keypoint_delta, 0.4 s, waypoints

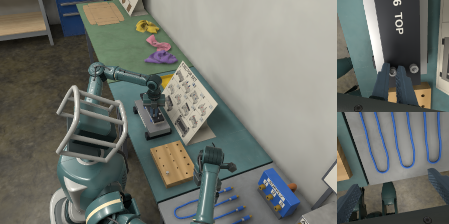R 173 893 532, 0 100 0, 40 0 -92, 110. L -30 992 1044, 0 100 0, 100 0 5, 12. Base. Camera 1140, 3 68 73, 100 -5 0

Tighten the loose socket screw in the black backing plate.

R500500500 L499500501481500481519500514 B500500500
